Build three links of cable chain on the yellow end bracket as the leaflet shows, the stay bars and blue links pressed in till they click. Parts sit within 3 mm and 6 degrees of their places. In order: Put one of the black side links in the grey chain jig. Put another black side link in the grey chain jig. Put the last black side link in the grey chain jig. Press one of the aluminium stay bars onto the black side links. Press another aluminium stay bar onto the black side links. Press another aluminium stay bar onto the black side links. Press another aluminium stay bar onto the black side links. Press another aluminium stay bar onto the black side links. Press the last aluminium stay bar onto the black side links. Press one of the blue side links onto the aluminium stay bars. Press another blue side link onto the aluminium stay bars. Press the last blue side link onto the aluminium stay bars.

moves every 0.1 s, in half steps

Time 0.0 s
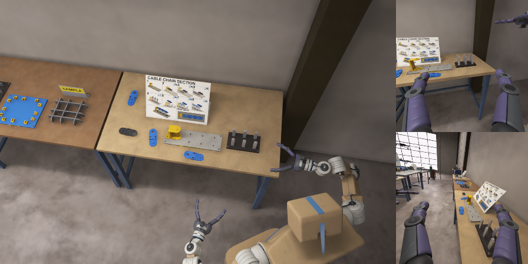C561 R592888426405507531531492595126t500426646i500574647e697919416 L507921371537507593593497463126t500575646i500426647e503929256

R503498499 L503498499
L501498498
L495496501501498503500
L481496507500494504500e493504512
L467498515499490509500e489510522
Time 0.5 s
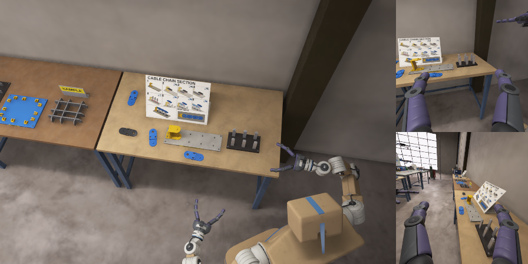C561 R592888426405507531531492595126t500426646i500574647e697919416 L505921372535507593594498465126t500575646i500426647e503929257

L454496521498486511500e486510527
L443494524498484515500e482510534
R502496497 L431490526497480517500e480510541
L417486529498476520500e476510547
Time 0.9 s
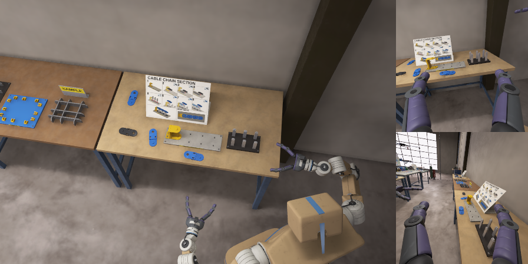C561 R592888426405507531531492595126t500426646i500574647e697919416 L492921378523512597597507476126t500575646i500426647e499932264

L405480529498472520500e475508553
L392474528496468519500e474508559
L380468525496462514500e473506568
L366462520498456511500e475504572
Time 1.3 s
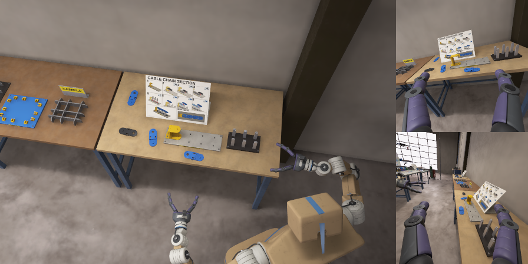C561 R592888426405507531531492595126t500426646i500574647e697919417 L468916385499515599598520498126t500575646i500426647e494933276

L359460513500452504500e478502578
L355462508500448496500e481500589
L363472506500448484500e485496594
L376482507497452477500e487488599
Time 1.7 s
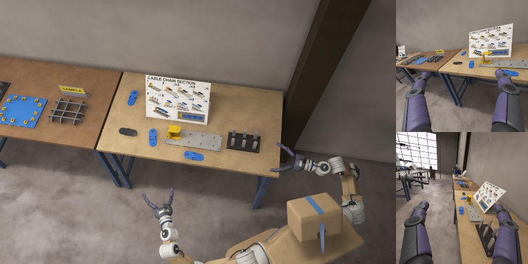C561 R592888426405507531531492595126t500426646i500574647e697919417 L436909387466516593593516532126t500575646i500426647e489933294

L398490513495458474500e487476602
L423494523492464471500e489466603
L451496531488472469500e493456601
L475492541484482469500e495444597
